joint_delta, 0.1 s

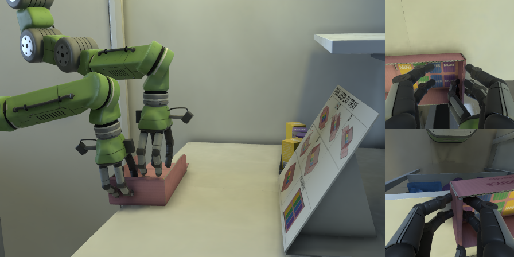R joints -10 -18 46 75 147 116 63, 470 -101 33, 12 12 -98, -1 99 12, 2, tips 18 0 142, 18 18 144, -18 21 144, -18 2 142. L joints -27 16 54 25 41 -117 156, 540 -53 91, -3 -3 -100, -1 -100 3, 59, tips 19 37 147, 18 -38 147, -18 -38 147, -18 38 147. Torso joints 755. Base. Camera 868 -1043 405, -23 95 -21, 97 23 -2

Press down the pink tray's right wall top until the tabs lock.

R499502496498503494503498t500521485i500466480m500462480r500531473 L501499499501499502498501t500500500i500500500m500500500r500500500 B500500500
